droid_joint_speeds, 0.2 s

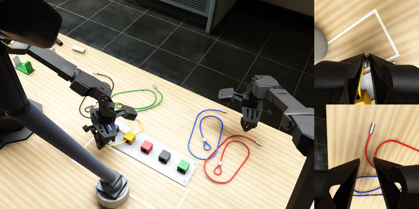R joints 29 15 102 0 66 -74, 403 -283 61, -5 -3 -100, -97 -22 6, 26. L joints 73 13 114 19 59 26, 107 119 32, -29 -1 -96, 57 80 -18, 9. Camera -313 -285 893, 59 28 -75, 47 -88 3

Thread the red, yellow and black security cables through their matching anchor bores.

[0.00, 0.00, 0.00, 0.00, 0.00, 0.00, 0.61, -0.01, -0.35, 0.57, 0.29, -0.08, -0.96, 1.00]
